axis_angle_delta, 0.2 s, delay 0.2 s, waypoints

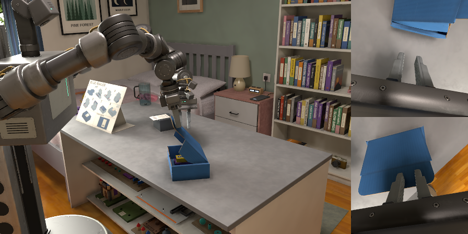R 563 -31 819, 18 2 -98, 11 -99 0, 22. L 594 164 737, 2 -23 -97, -99 -10 0, 22. Base. Camera 564 -1148 1209, -1 95 -31, 100 0 -3

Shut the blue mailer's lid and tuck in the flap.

right position: 0.1 0.0 0.1; rotation: 0.70 -0.71 0.10 0.5
left position: 0.3 -3.6 -2.1; rotation: 0.30 -0.44 0.84 0.2; gripper: 4.5
base: 0.0 0.0 0.0
